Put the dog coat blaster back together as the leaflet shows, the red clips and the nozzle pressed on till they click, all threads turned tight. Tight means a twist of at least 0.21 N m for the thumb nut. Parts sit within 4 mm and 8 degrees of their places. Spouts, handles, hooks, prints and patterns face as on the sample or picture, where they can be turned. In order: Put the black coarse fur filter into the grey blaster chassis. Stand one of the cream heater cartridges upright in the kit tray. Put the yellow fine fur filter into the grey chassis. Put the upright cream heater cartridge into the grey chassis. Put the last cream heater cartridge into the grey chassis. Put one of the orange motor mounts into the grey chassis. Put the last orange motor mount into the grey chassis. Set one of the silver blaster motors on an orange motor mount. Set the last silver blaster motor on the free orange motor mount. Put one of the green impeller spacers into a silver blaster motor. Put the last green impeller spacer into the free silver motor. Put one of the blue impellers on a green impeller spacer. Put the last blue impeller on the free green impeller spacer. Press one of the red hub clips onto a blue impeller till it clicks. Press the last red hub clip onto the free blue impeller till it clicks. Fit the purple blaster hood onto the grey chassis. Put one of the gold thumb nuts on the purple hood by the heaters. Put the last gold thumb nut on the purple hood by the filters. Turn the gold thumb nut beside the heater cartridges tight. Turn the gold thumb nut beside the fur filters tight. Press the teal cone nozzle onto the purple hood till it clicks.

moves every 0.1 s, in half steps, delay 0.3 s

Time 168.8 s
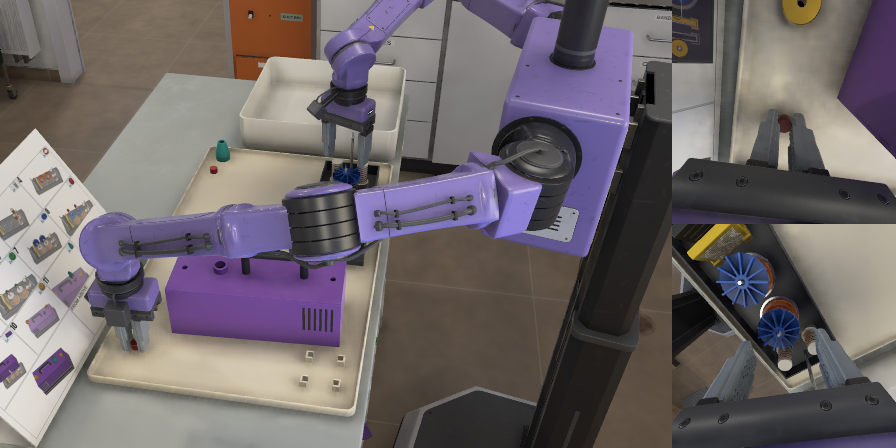C538 R506686548500600500414500551067e558615614 L423717444500600500600500492016e498633422

R462496607 L500470502
R471500579 L500440500
R481502552 L502412500
R490502526 L506386504
L514378512
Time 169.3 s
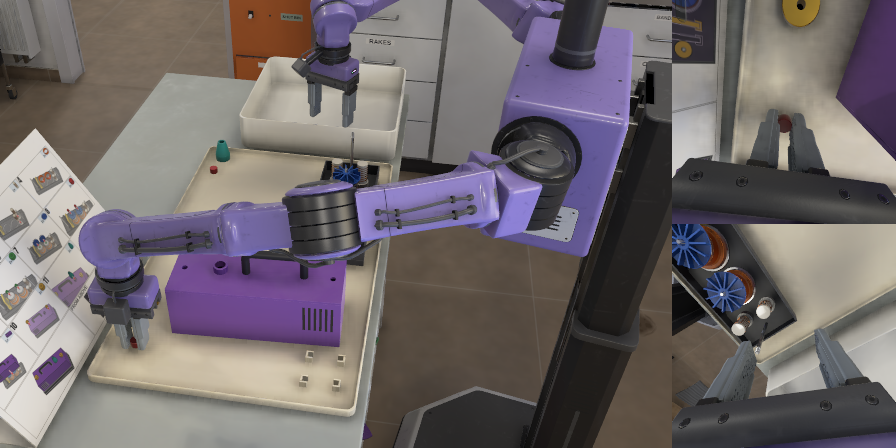C538 R497680570500600499414500551067e565614620 L423715445500600500600500492016e499631421

L531388531
L551410551
L575442571
L588470586
L598490594
